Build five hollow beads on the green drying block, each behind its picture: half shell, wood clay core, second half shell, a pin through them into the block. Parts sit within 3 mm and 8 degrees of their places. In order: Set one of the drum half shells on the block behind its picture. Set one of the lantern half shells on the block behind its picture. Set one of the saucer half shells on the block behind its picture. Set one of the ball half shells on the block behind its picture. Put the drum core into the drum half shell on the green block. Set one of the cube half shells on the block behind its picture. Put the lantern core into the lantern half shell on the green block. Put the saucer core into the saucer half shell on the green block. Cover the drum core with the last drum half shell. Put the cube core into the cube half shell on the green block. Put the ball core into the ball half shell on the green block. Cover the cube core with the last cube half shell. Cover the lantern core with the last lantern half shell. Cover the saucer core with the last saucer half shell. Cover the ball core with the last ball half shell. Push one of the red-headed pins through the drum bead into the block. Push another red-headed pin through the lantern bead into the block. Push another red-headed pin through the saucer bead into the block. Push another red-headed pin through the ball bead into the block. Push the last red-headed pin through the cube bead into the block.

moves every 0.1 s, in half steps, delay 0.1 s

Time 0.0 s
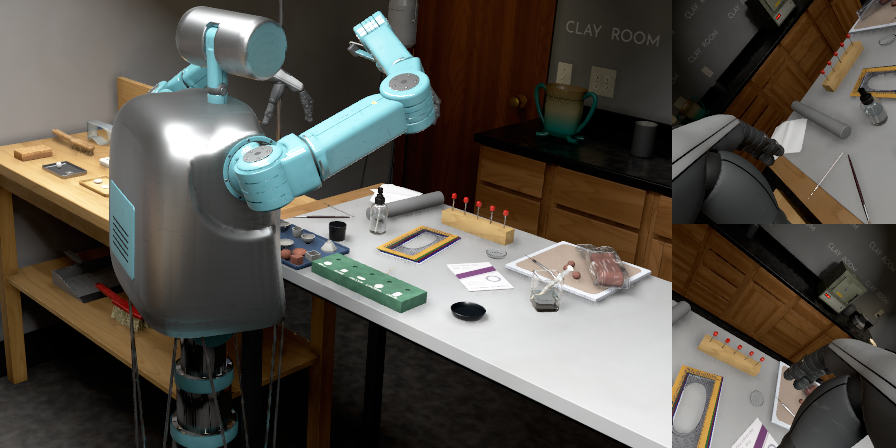C520 R543621746500600500589500545096t515488623i521606624m504606625e535593665 L474640807500600500411500455096t515512623i521394624m504394625e396635811

hold
R500496500 L500496500
R500484500e502504506 L500484500e499486498
R499470498e502500511 L499470498e499470498
R499458498e499490511 L499458498e496454498
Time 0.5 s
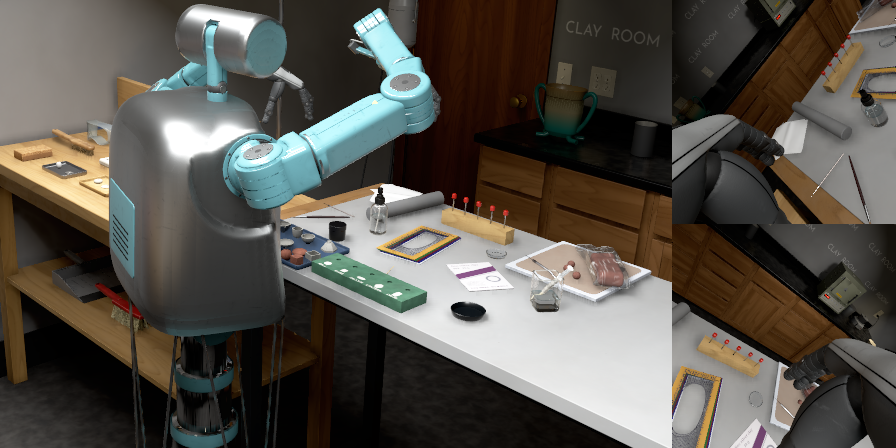C520 R542618746500600500589500545096t515488623i521606624m504606625e535593667 L474636807500600500411500455096t515512623i521394624m504394625e396631811

R499450498e495482512 L500450500e492440499
R498448501e495476512 L500448500e492438499
R500452500e495474510 L500452500e493444498
R500456500e495472507 L500456500e495450497
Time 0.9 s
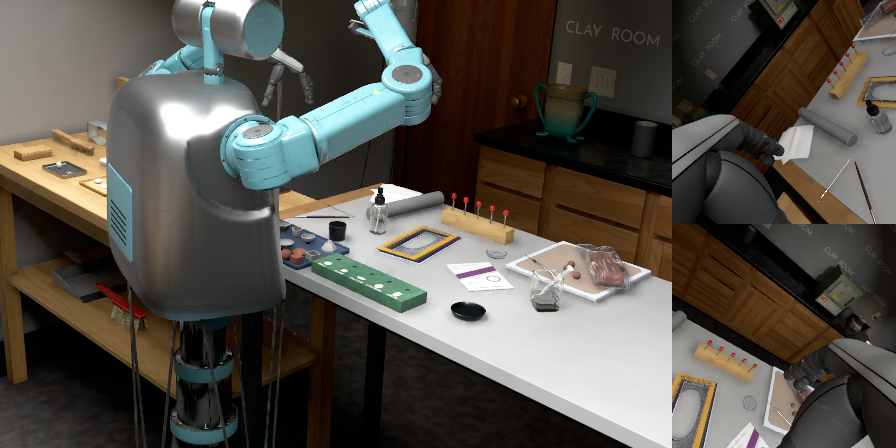C520 R542607746500600500589500545096t515488623i521606624m504606625e534588669 L474626807500600500411500455096t515512623i521394624m504394625e394619811

R501460502e497470505 L500458500e496454498
R501458502e495470507 L500456500e496452498
R500454500e495470507 L501454502e496448498
R500454500e495470507 L501454502e496448498
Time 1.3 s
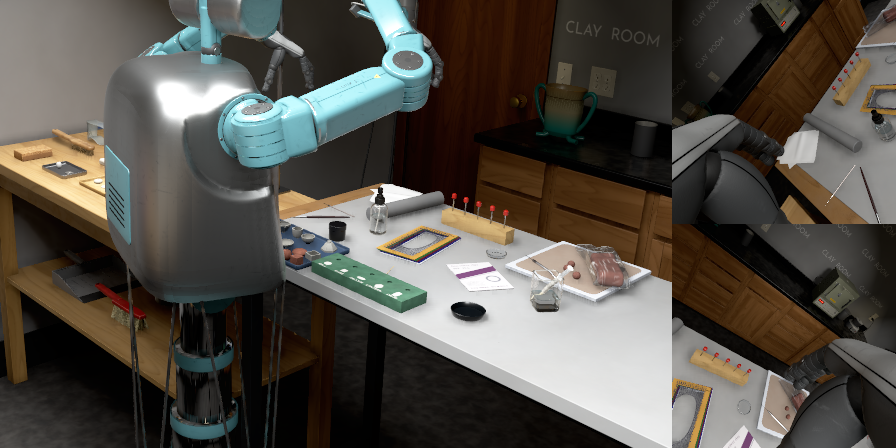C520 R542598746500600500589500545096t515488623i521606624m504606625e533582670 L474616807500600500411500455096t515512623i521394624m504394625e393608810

R500456500e495472507 L500456500e496450498
R500462500e497476508 L500460500e496454498
R501464502e497478508 L500462500e499462498
R501470502e497484508 L501470502e504474499
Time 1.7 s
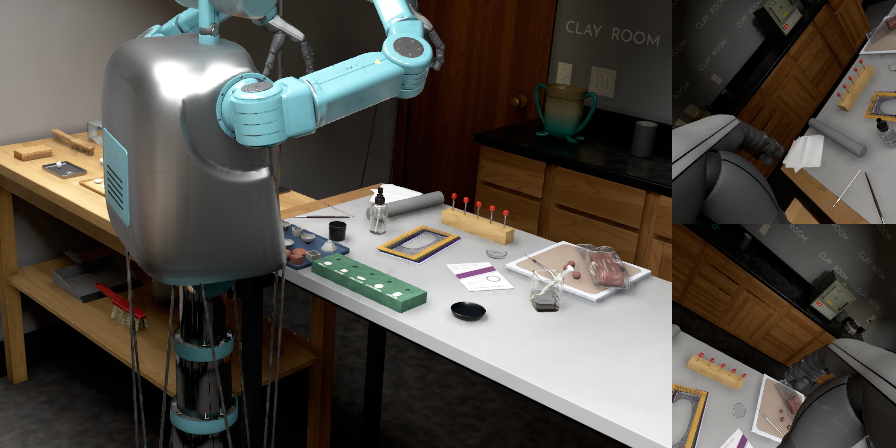C520 R542589746500600500589500545096t515488623i521606624m504606625e532576672 L474608807500600500411500455096t515512623i521394624m504394625e392599810

R500482500e498498510 L503482500e503486500
Re497508508 Le502492499
L500500500
hold
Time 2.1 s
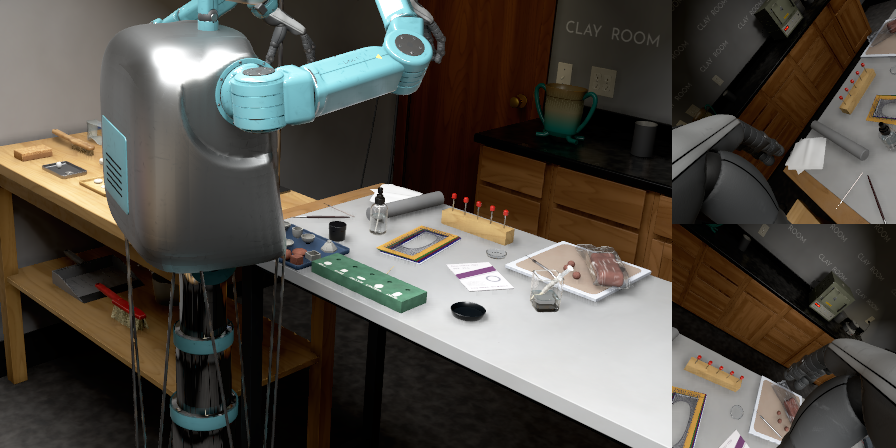C520 R542587746500600500589500545096t515488623i521606624m504606625e532577673 L474606807500600500410500455096t515512623i521394624m504394625e393597810

hold
hold
R500500500 B499499500
B493494498
B483484495
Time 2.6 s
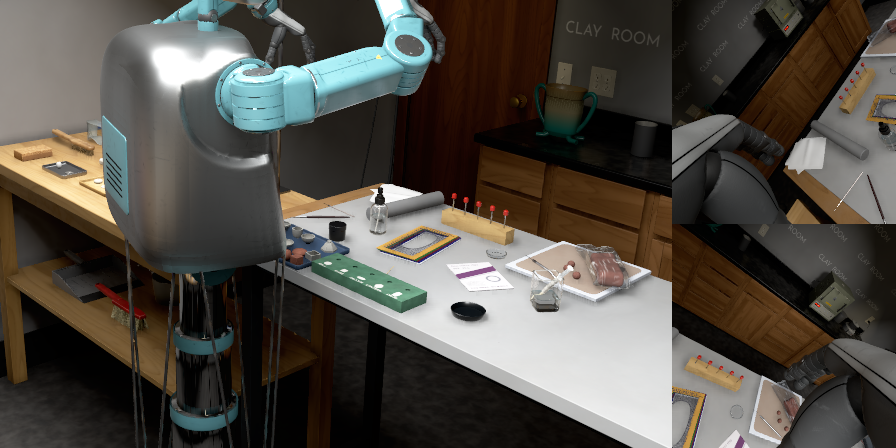C520 R542587746500600500589500545096t515488623i521606624m504606625e531577672 L474606807500600500410500455096t515512623i521394624m504394625e393597809

B472473492
B465465490
B462463490
B465466491
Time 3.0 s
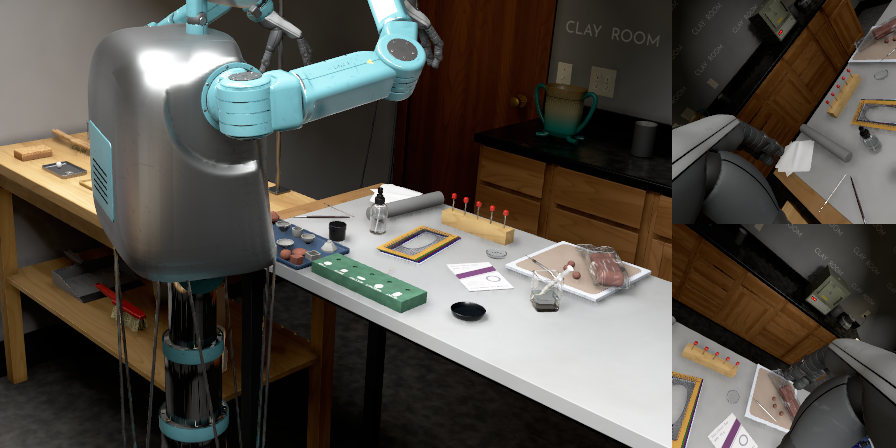C520 R538587726500600500591500542096t515488623i521606624m504606625e525577651 L471605789500600500409500458096t515512623i521394624m504394625e390597792

B472473492
B483484495
hold
hold
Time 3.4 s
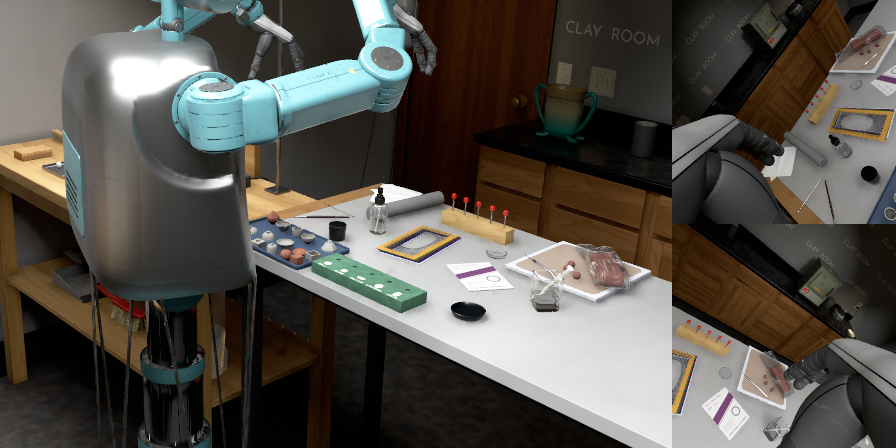C520 R533587709500600500591500541096t515488623i521606624m504606625e520577639 L468605774500600501409500459096t515512623i521394624m504394625e387597781

hold
hold
hold
hold
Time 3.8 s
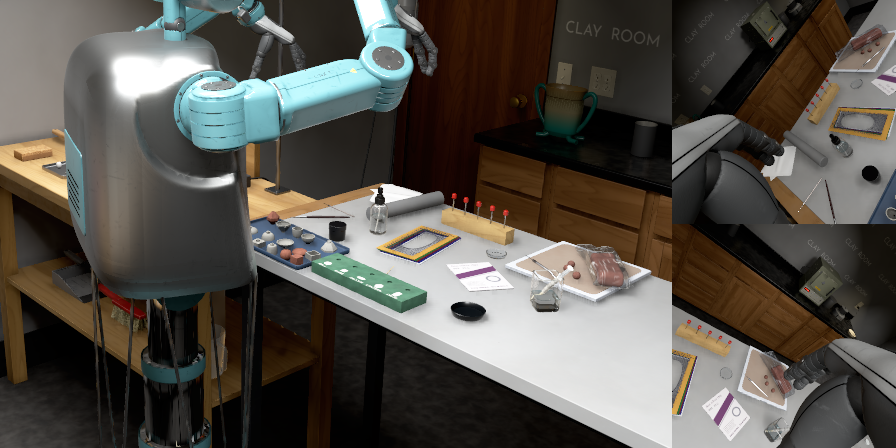C520 R534587712500600500591500541096t515488623i521606624m504606625e520577639 L469606776500600500409500459096t515512623i521394624m504394625e387597782

hold
hold
hold
hold
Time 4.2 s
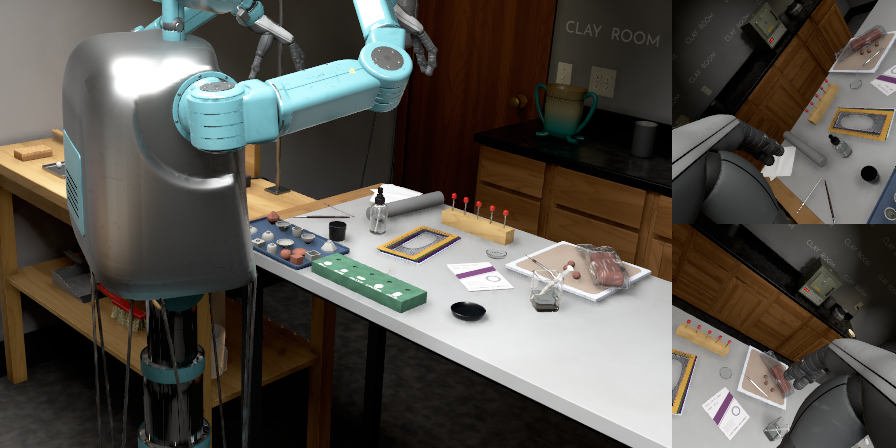C520 R534587712500600500591500541096t515488623i521606624m504606625e520577639 L469606776500600500409500459096t515512623i521394624m504394625e387597782

hold
Li499500500m500504500
Li498500500m500524497
Li496500500m501551480
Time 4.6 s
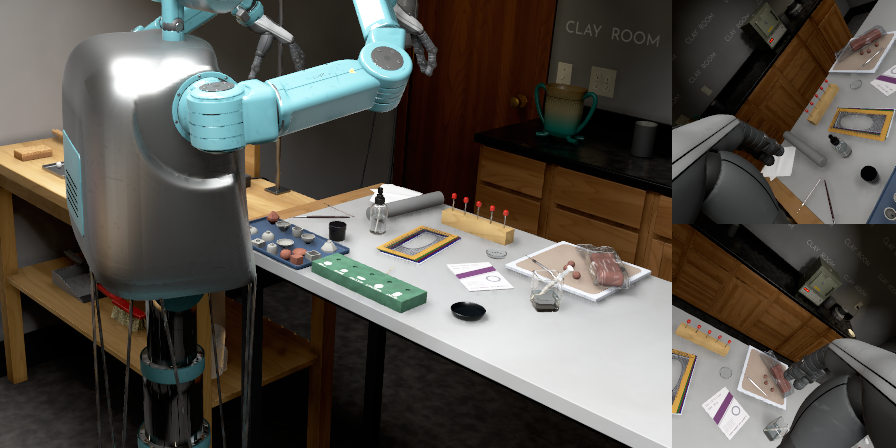C520 R534587711500600500591500541096t515488623i521606624m504606625e520577639 L468605776500600500409500459096t515512623i521394624m504396625e387597782

Li495500500m502555456
Lm501535456
Lm501513472
hold
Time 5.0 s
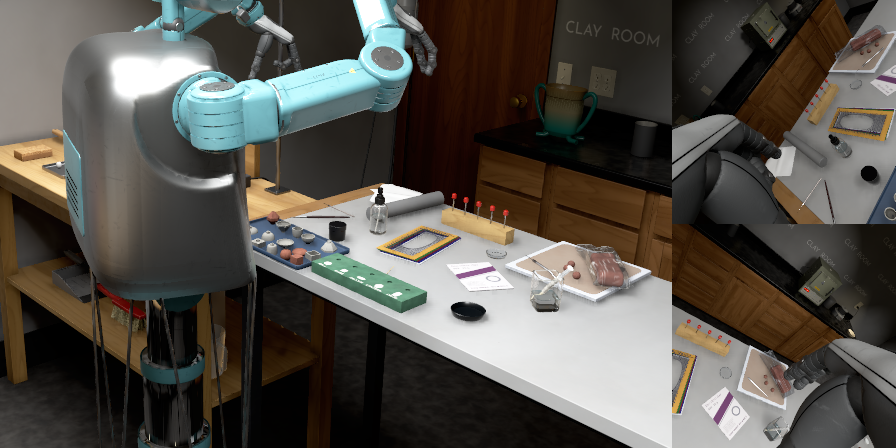C520 R534587711500600500591500541096t515488623i521606624m504606625e520577639 L468605776500600500409500459072t515512623i516396624m506455582e387597782

Lm501501495
hold
R501504489500502500500e506498489
R503510476500506500500e515496474
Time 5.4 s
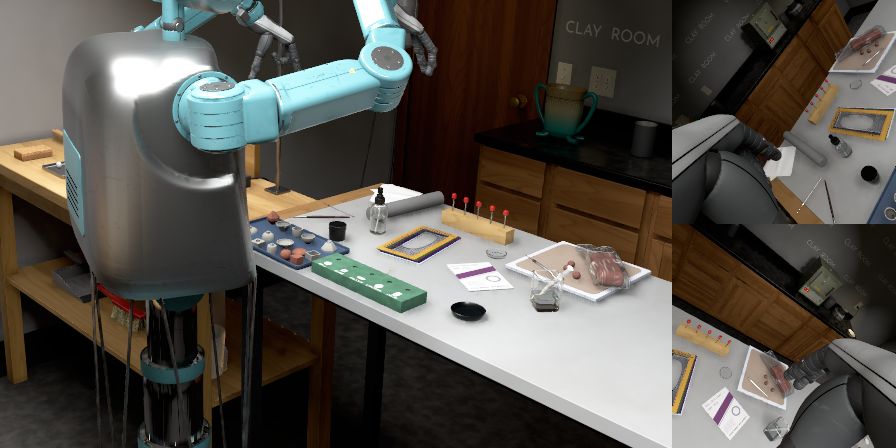C520 R534587711500600500591500541096t515488623i521606624m504606625e521577638 L468605776500600500409500459071t515512623i515396624m507456575e387597782

R508522451500508500500e528494447
R510532428500508500500e537492418
R511540409500508500500e539492398
R512542400500508500500e531484389
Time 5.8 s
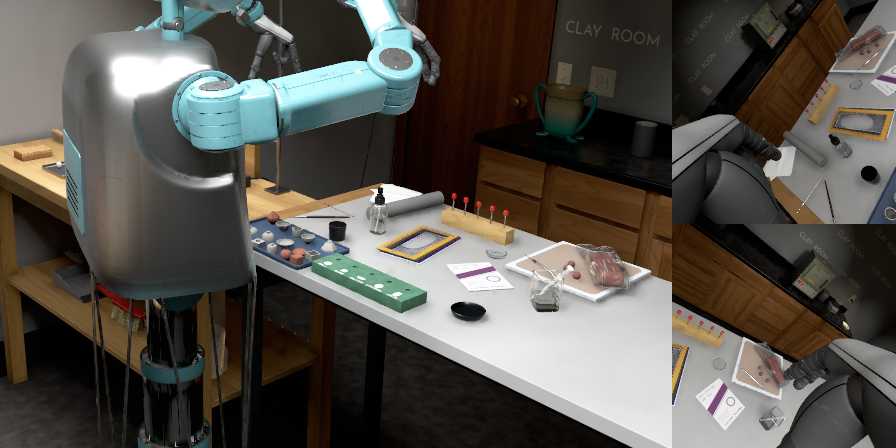C520 R536592700501600500593499536096t515488623i521606624m504606625e528575623 L468606776500600500409500459071t515512623i515396624m507456575e387597782

R512544397498508501500e523484380
R512544397500508503500e512480382
R512546397500508503500e504494388
R512544397498508501500e499514395
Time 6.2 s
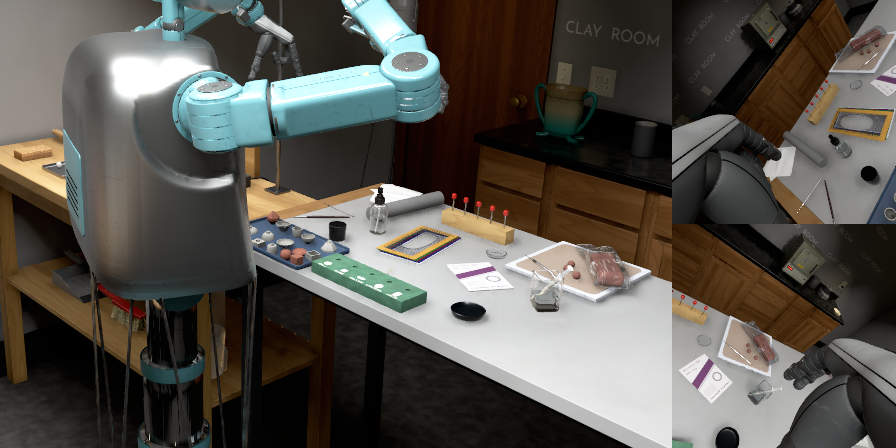C520 R538602678501600500595499530096t515488623i521606624m504606625e531573598 L468605776500600500409500459071t515512623i515396624m507456575e387597782

R513546399498508501500e495530399
R513546399498508501500e488536397
R513544399498508501500e478530398
R512544397498508501500
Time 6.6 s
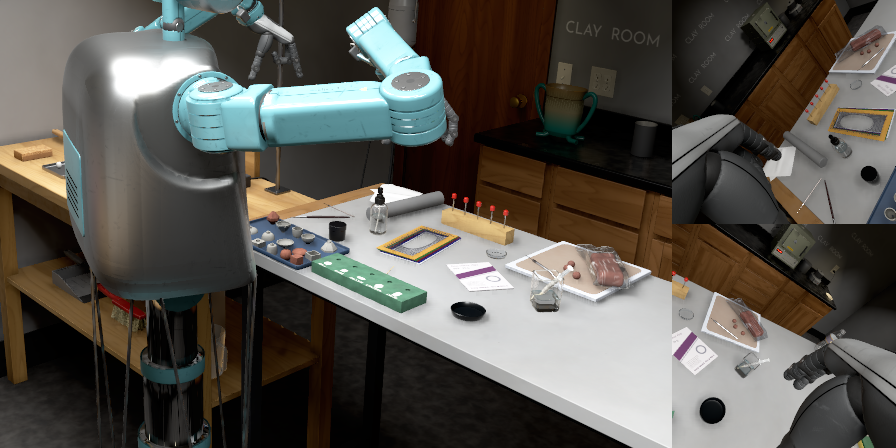C520 R541612657500600500597500525096t515488623i521606624m504606625e528579577 L469605776500600500409500459071t515512623i515396624m507456575e387597782

R512544397500508500500
R513546399500508500500
R513546399500508500500
R513546399498508501500
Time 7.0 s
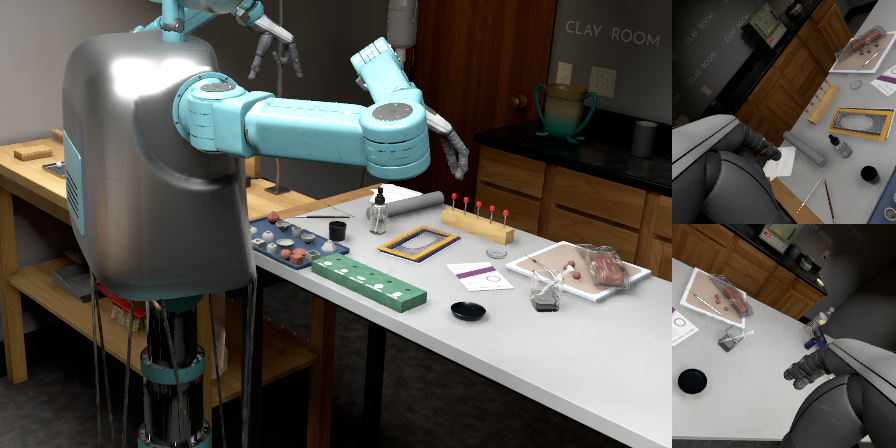C520 R544621635500600501598500519096t515488623i521606624m504606625e518585555 L468605776500600500409500459071t515512623i515396624m507456575e387597782

R512544397498508501500
R513544396500508500500
R512546397500508500500
R513546399499508498500
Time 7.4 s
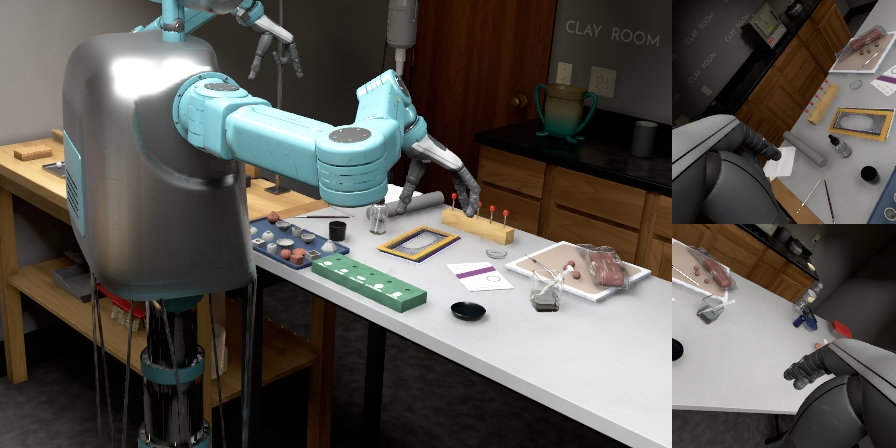C520 R546630614500600501599500514096t515488623i521606624m504606625e500588537 L468605776500600500409500459071t515512623i515396624m507456575e387597782

R513544399499508498500
R513544396500508500500
R513544396500508500500
R513546399500508500500
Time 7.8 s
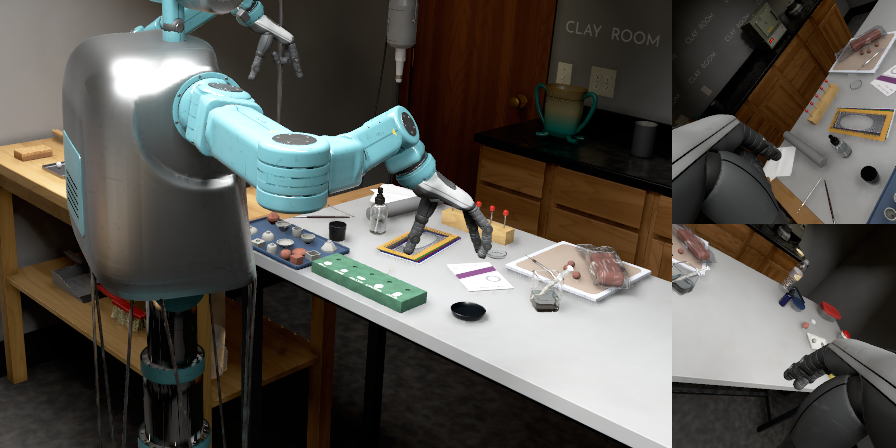C520 R549640592500600500600500508096t515488623i521606624m504606625e482586528 L468605776500600500409500459071t515512623i515396624m507456575e387597782

R513542407500510500500
R509536418500510500500
R506526439500508500500
R506518461500508500500
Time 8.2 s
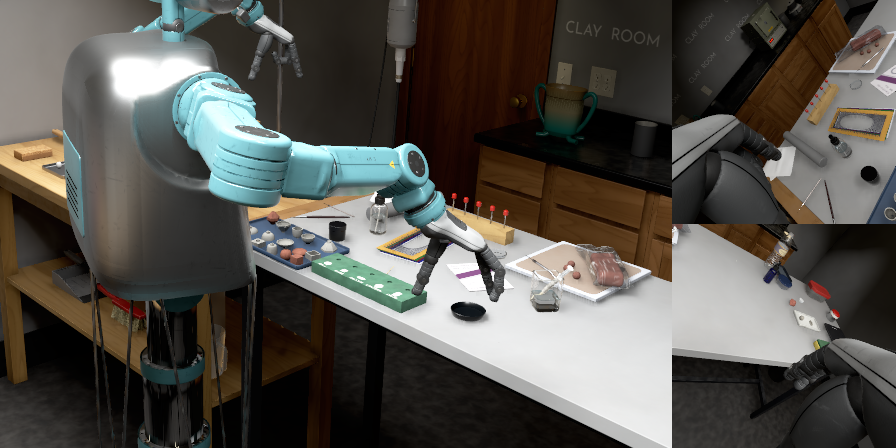C520 R551648574500600500600500502096t515488623i521606624m504606625e473583526 L468605776500600500409500459071t515512623i515396624m507456575e387597782

R504508480e497506500
hold
R500500500
hold
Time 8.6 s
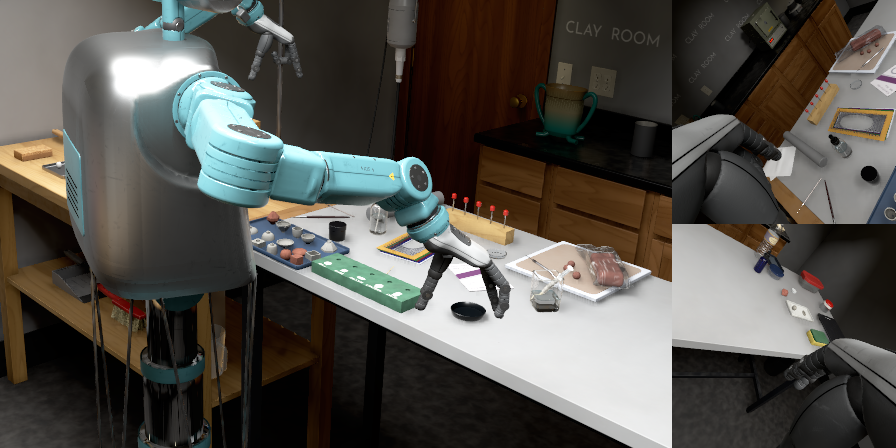C520 R552650570500600501600500499096t515488623i521606624m504606625e472583526 L468605776500600500409500459071t515512623i515396624m507456575e387597782

hold
hold
L502502499500502500500
L503506497501504502500
L507510496500508503500
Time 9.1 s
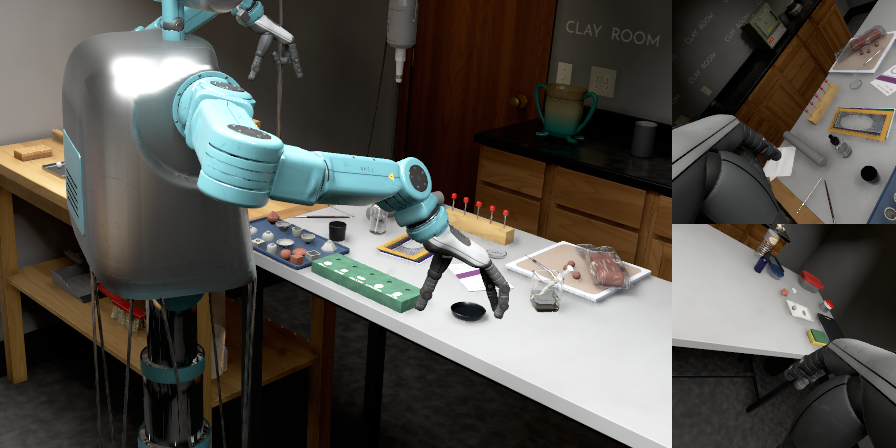C520 R552650570500600500600500499096t515488623i521606624m504606625e472583526 L469606776500600500408500460071t515512623i515396624m507456575e388597782

L510512494501512504500
L513518491501516504500
L514524488502520506500
L514528488501522507500
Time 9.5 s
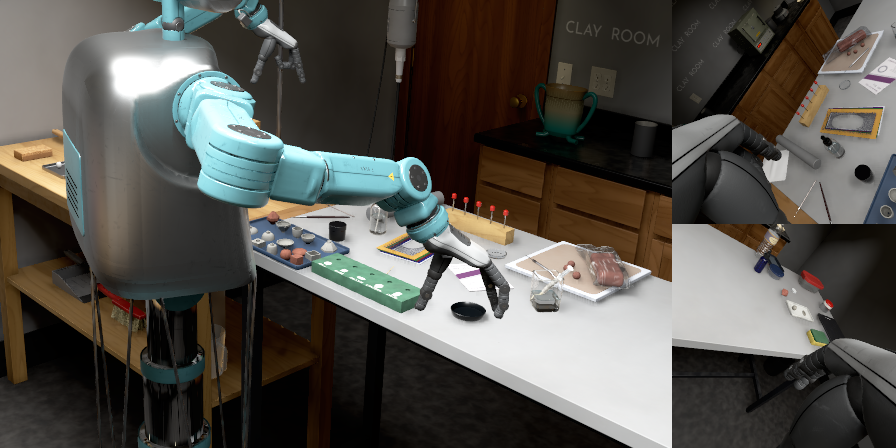C520 R552650570500600500600500499096t515488623i521606624m504606625e472583526 L471609774497600501405497469071t515512623i515396624m507456575e387594782

L515532490500522506500e501492502
L515536490500524506500e498490501
L512540490500526506500e500484500
L511544491500526506500e493480501
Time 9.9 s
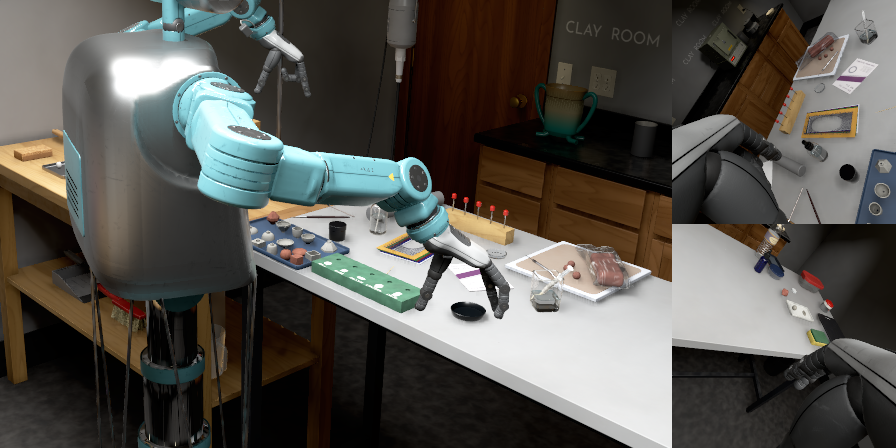C520 R552650570500600500600500499096t515488623i521606624m504606625e472584526 L473616772492600503401492486071t515512623i515396624m507456575e388592782

L506550492498526507500e491480502
L503552497497524505500e492484499
L498556501495522504500e485486497
L493560504496520501500
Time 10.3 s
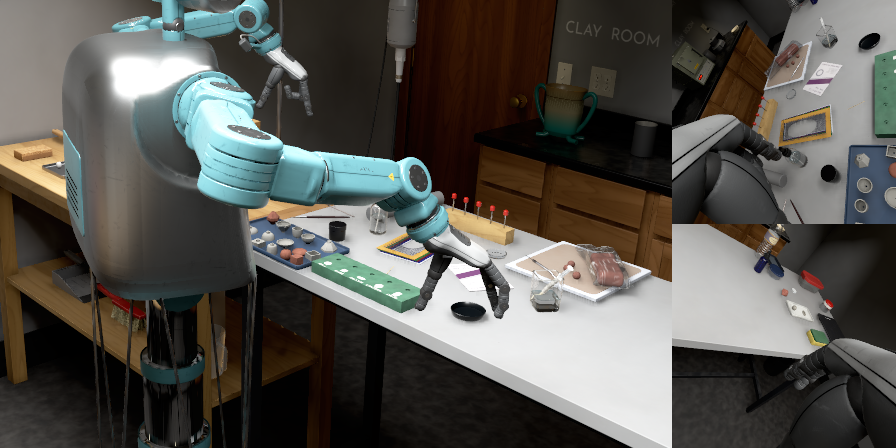C520 R552650570500600500600500499096t515488623i521606624m504606625e472583526 L474626771488599503401488504071t515512623i515396624m507456575e386589782

L487560506496518501500
L484560509497516500500e482486494
L481560511496514498500
L476560515496510495500
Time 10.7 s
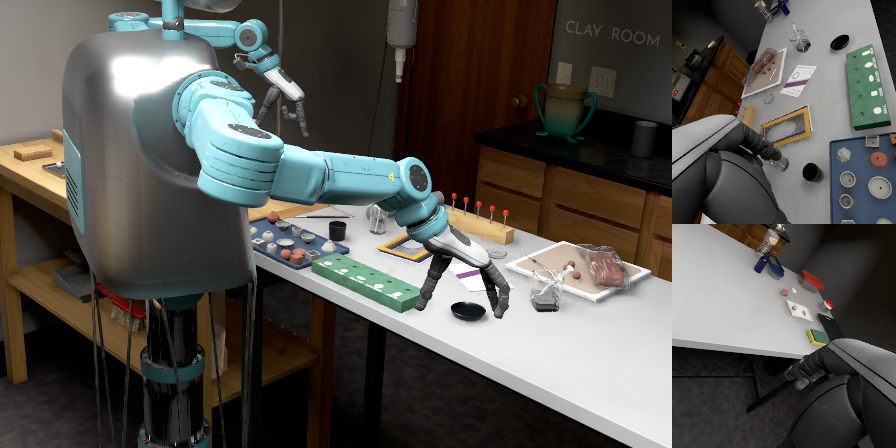C520 R552650570500600500600500499096t515488623i521606624m504606625e472584526 L472639772488599502402488517071t515512623i515396624m507456575e382586781

L473558518496508495500e478482493
L470558518496506495500
L470556518498502494500e478500493
L467556517500500494500
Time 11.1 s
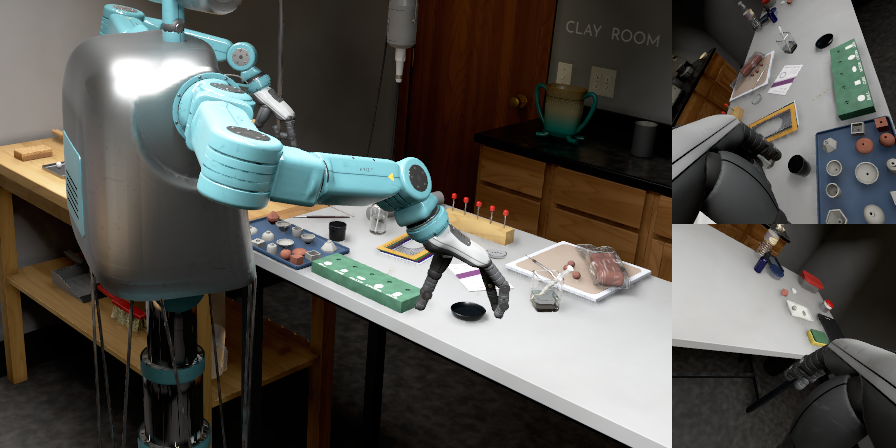C520 R552650570500600501600500499096t515488623i521606624m504606625e472584526 L466652776491600499403492522071t515512623i515396624m507456575e378583779

L468550515499500493500e477506491
L464550513499500496500e474516491
Re502500499 L466544513500498494500e471526488
L469544510502496496500e477520491
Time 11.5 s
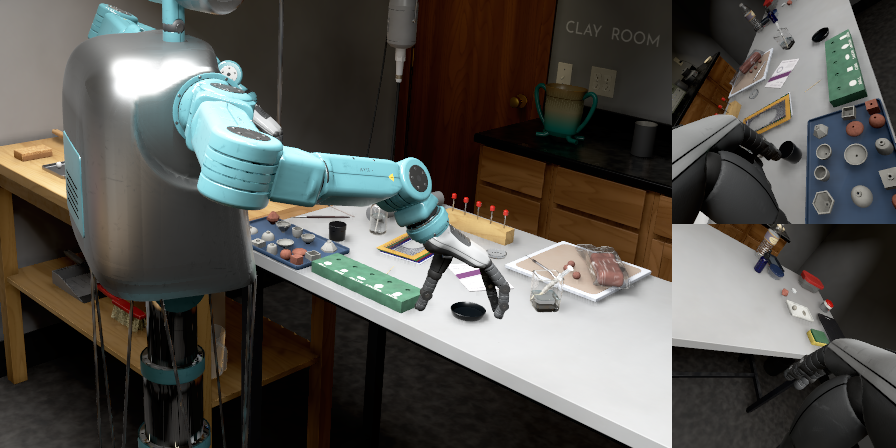C520 R552650570500600501600500499096t515488623i521606624m504606625e472584526 L459662779496600499403497522071t515512623i515396624m507456575e373586777

L472540508500496497500e482512494
L474534507500496497500e486506493
L478526505e488504495
L481520503502498499500e489502496
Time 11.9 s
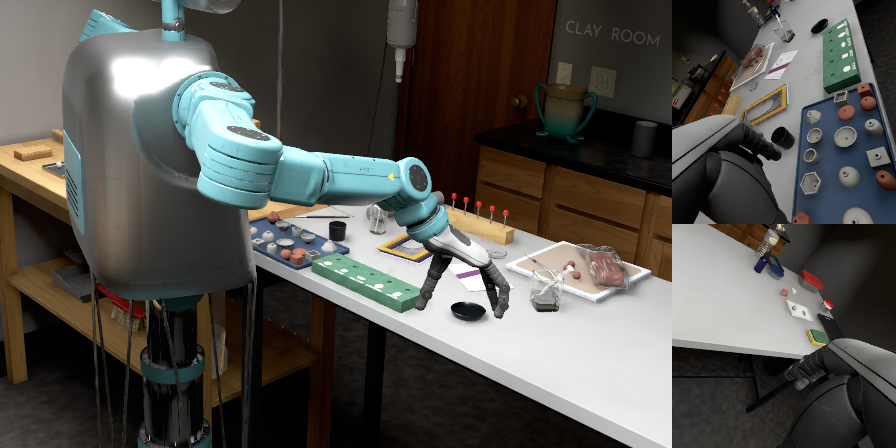C520 R552650570500600501600500499096t515488623i521606624m504606625e472584526 L454670781499600499402499519071t515512623i515396624m507456575e370587775

L489514502e495500497
L493508501e497500500
L497504500500500500500e500502500
L500500500e498502501
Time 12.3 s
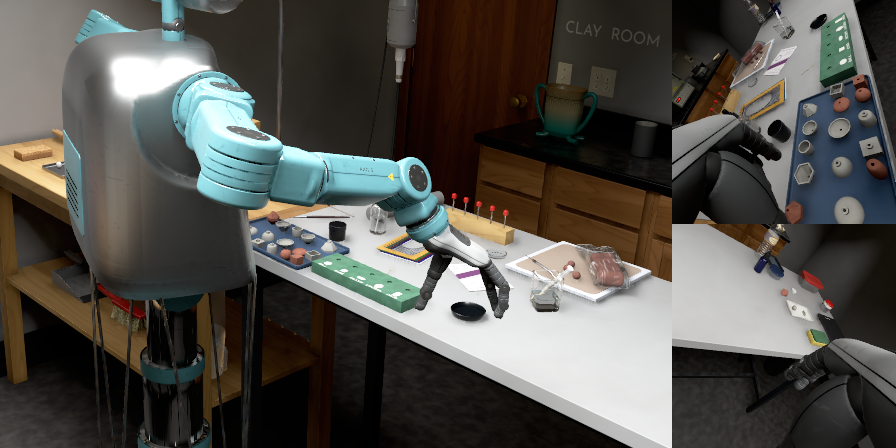C520 R552650570500600500600500499096t515488623i521606624m504606625e472584526 L452672781500600500402500519071t515512623i515396624m507456575e369588775

hold
hold
hold
L513506497500498500500t500495501i500507501
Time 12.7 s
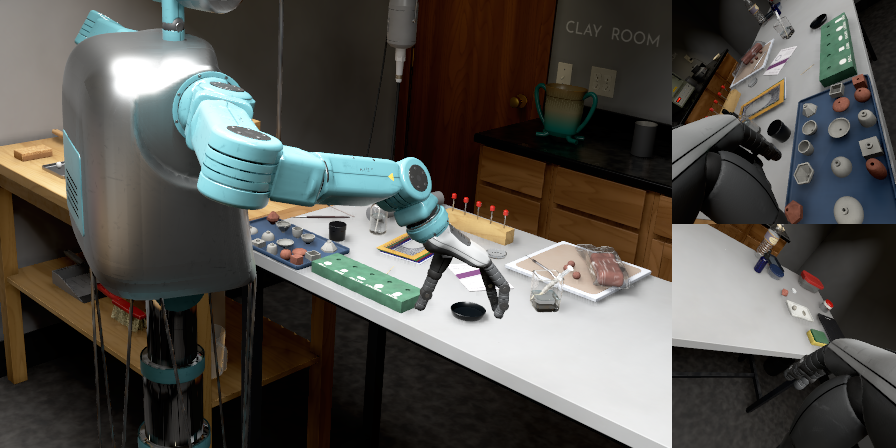C520 R552650570500600500600500499096t515488623i521606624m504606625e472584526 L452672781500600500402500519071t515512623i515396624m507456575e369588775

L528516492500496500500t500489501i500512501
L551528485500494500500t500488501i500511500
L570540480500494500500t500487500i500506499
L586548474500494500500t500488500i500507499
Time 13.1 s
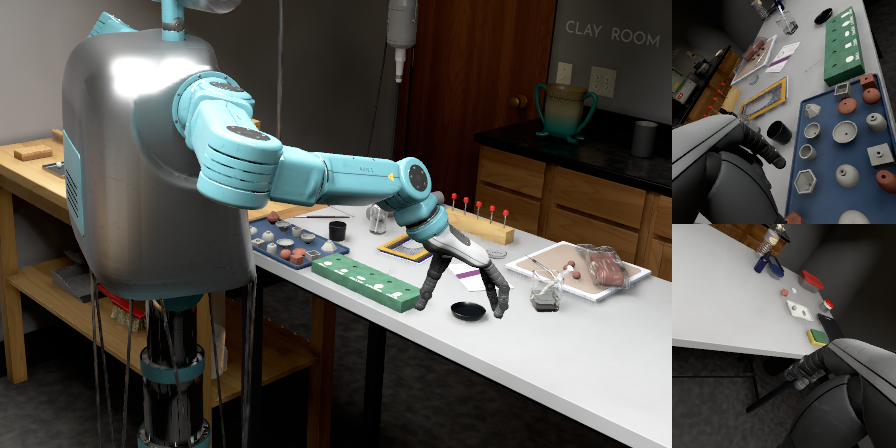C520 R552650570500600500600500499096t515488623i521606624m504606625e472584526 L461678778500600500401500515052t515499624i516410626m507456575e378590779

L590550473500494500500t500487500i500511500
L584546475500494500500t500487500i500512500
L573538477502494499500t500489500i500512500
L552528484500492497500t500490500i500506500
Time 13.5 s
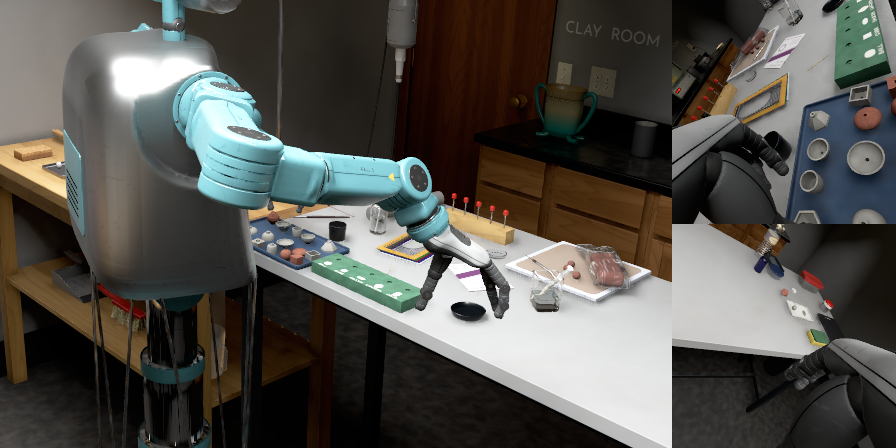C520 R552650570500600500600500499096t515488623i521606624m504606625e472584526 L479687773499600500401499512030t515484624i515422626m507456575e397597784

L532518491t500497500i500505500
L516508497500496500500t500498500i500504500
Lt500501500i500501500
Lt501491498i501509498m500500498
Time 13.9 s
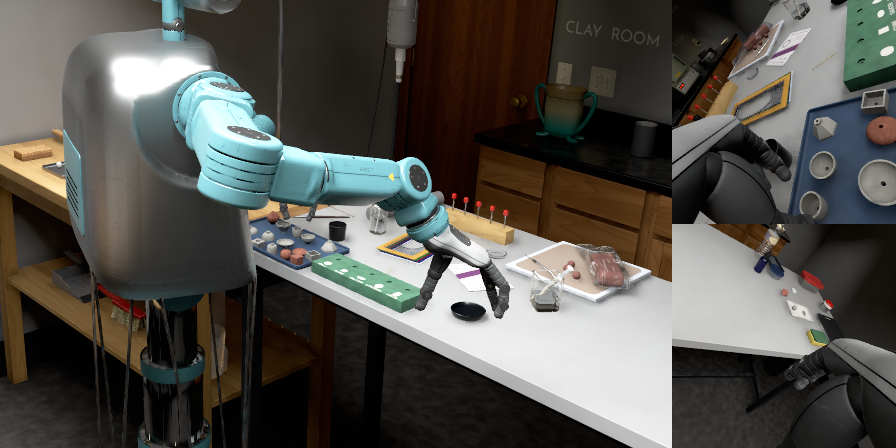C520 R552650570500600500600500499096t515488623i521606624m504606625e472584526 L483690772500600500400500508023t515480624i516428626m507456575e401600784

Lt500499500i500501500m499500500
Lt500494499i500506499m500500499
L500504500t499502501i499497501m500500501
L500512500
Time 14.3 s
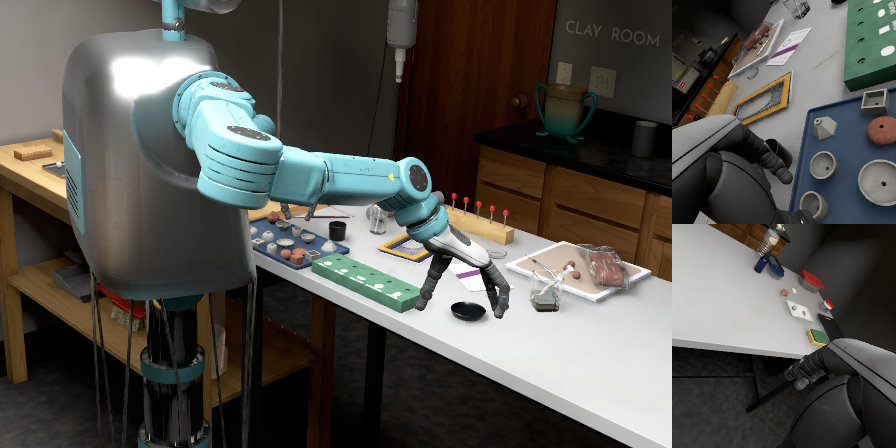C520 R552650570500600500600500499096t515488623i521606624m504606625e472584526 L483690772500600500400500508017t515475624i516432625m506456574e401600784

L500520500
L498528501
L498530501
L500528500
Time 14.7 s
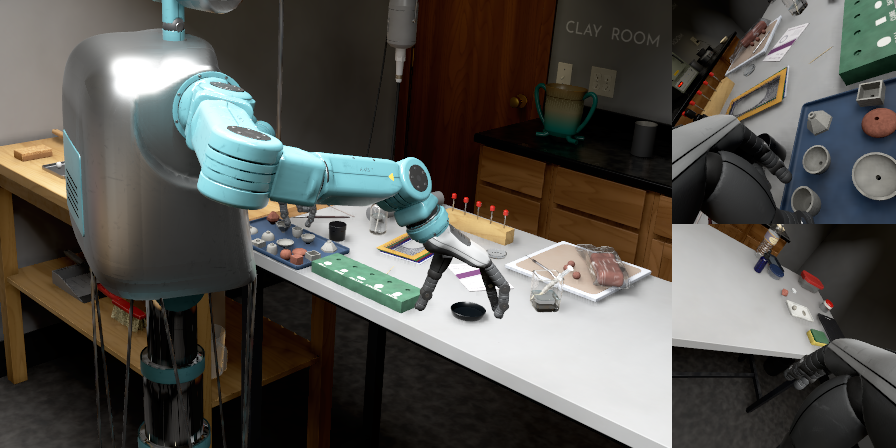C520 R552650570500600500600500499096t515488623i521606624m504606625e472584526 L483695772500600500400500508020t515478625i515429626m506456574e403602784

L500520500
L500510500
hold
hold
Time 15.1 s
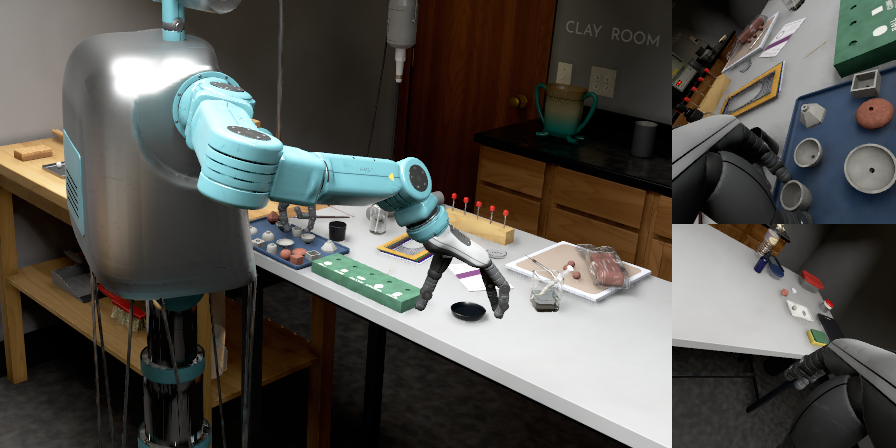C520 R552650570500600500600500499096t515488623i521606624m504606625e472584526 L483698772500600500400500508020t515478625i515429626m506456574e404604783

Lt500494500i500506500
hold
Lt500494500i500506500
Lt500495500i500506500
Lt500498499i500504499m500500499
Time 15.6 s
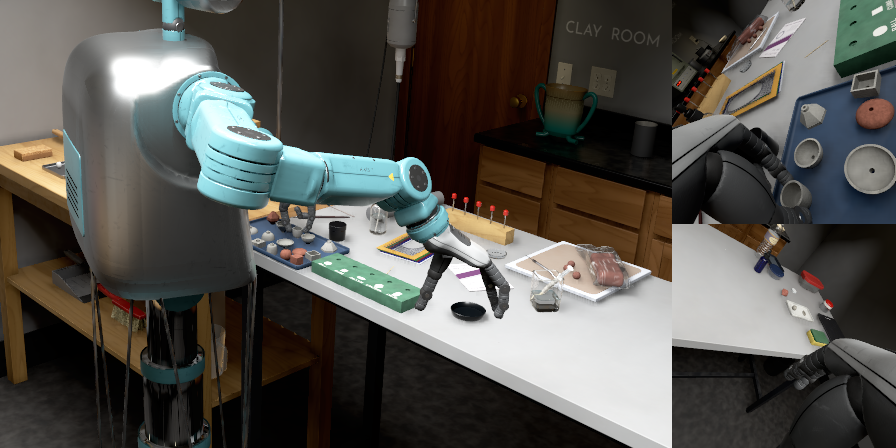C520 R552650570500600500600500499096t515488623i521606624m504606625e472584526 L483698772500600500400500508013t515473625i515434626m506456574e404604783

Lt500498499m500500498
L500498500m500500497
L500494500i500502499
L502484499
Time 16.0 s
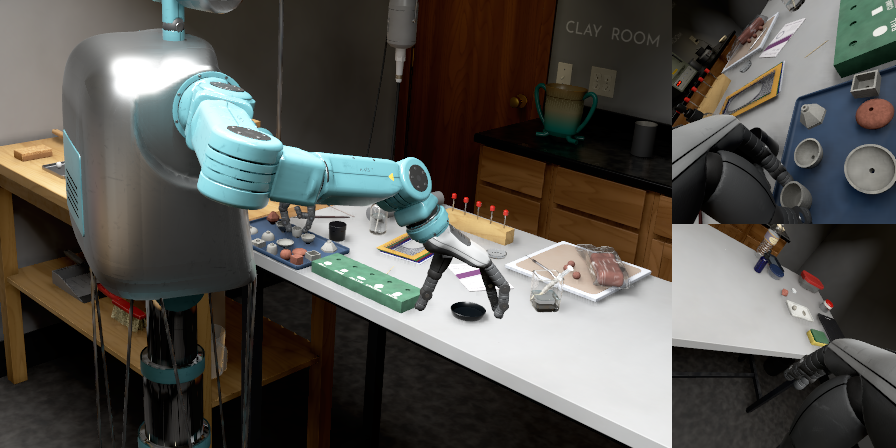C520 R552650570500600500600500499096t515488623i521606624m504606625e472584526 L483698772500600500400500508013t515473624i515435625m507456572e404604784

L505470493500496500500
L517464477498492501500
L536466450497490500500
L555476429496488501500e543516498
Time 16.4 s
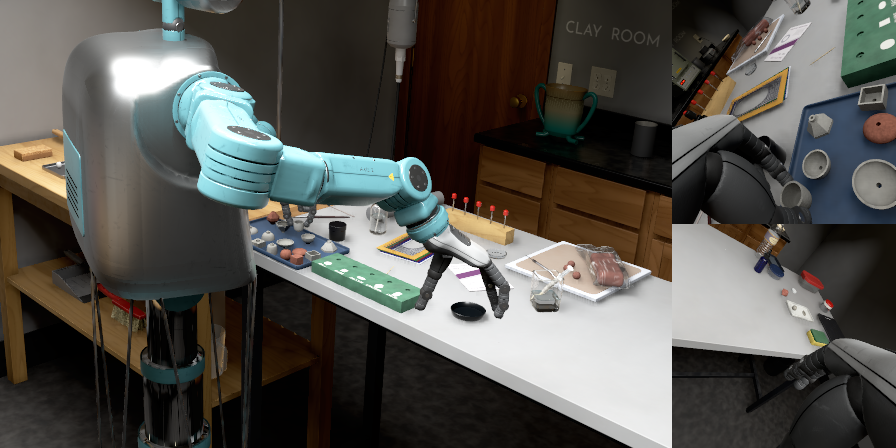C520 R552650570500600500600500499096t515488623i521606624m504606625e472584526 L485692768499600499400499505013t515473624i515435625m507456572e404603784

L564488418497488503500
L566496414498488501500
L563500411497488500500
L565500413497488500500
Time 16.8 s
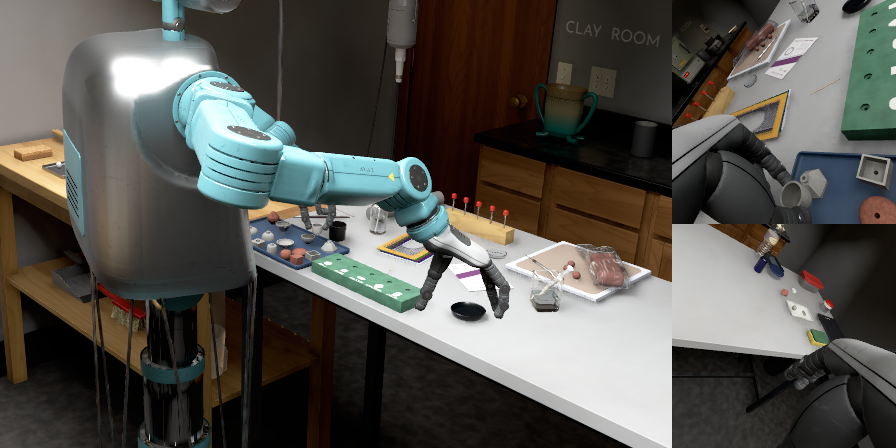C520 R552650570500600500600500499096t515488623i521606624m504606625e472584526 L498689751499600497400498496013t515473624i515435625m507456572e418611781

L566500414496488501500
L565500413497488503500e585534461
L565500413498488501500e587530454
L566498411497488500500e585530448
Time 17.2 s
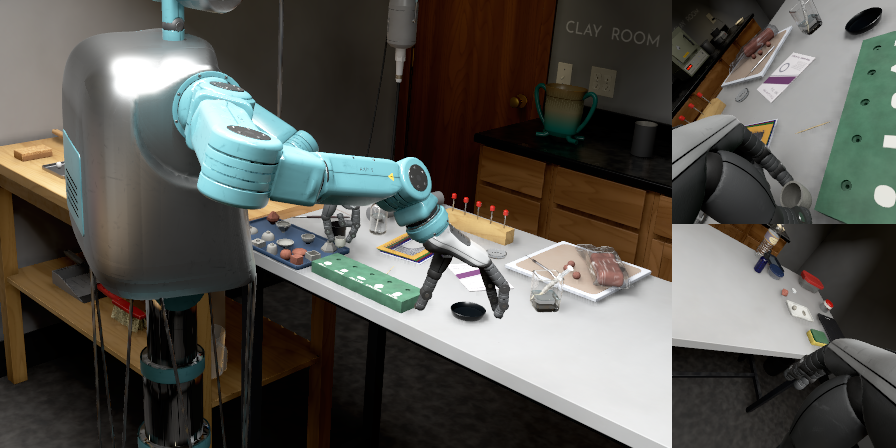C520 R552650570500600500600500499096t515488623i521606624m504606625e472584526 L512689733498600495401497487013t515473624i515435625m507456572e435618773

L565500413497488500500e581530441
L565498413498488501500e579526432
L566498414498488501500e576522426
L565500413496488501500e571518420
